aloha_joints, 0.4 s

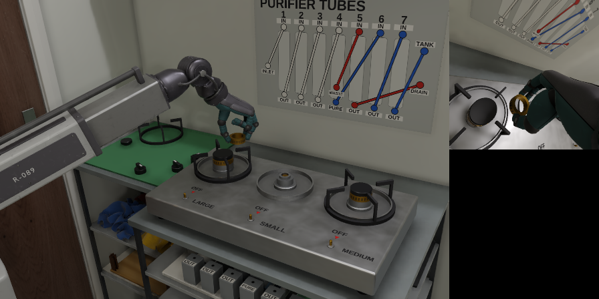R joints 25 105 164 -6 -69 11, 711 -311 199, 0 1 -100, 82 -58 -1, 37, tips 15 18 122, 24 70 123, 6 69 123, -8 28 64, -17 31 56. Torso joints 578. Base. Camera -216 -939 706, 73 53 -44, 56 -82 -7
[0.435, 1.841, 0.164, -0.107, -1.212, 0.185, 0.40, 0.015, 0.018, 0.122, 0.024, 0.070, 0.123, 0.006, 0.069, 0.123, -0.008, 0.028, 0.064, -0.017, 0.031, 0.056, 0.578, 0.000, 0.000, 0.000]

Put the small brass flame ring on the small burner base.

[0.547, 1.813, 0.212, -0.120, -1.178, 0.199, 0.23, 0.016, 0.037, 0.117, 0.023, 0.059, 0.121, 0.005, 0.060, 0.119, -0.008, 0.029, 0.062, -0.016, 0.031, 0.057, 0.578, 0.000, 0.000, 0.000]
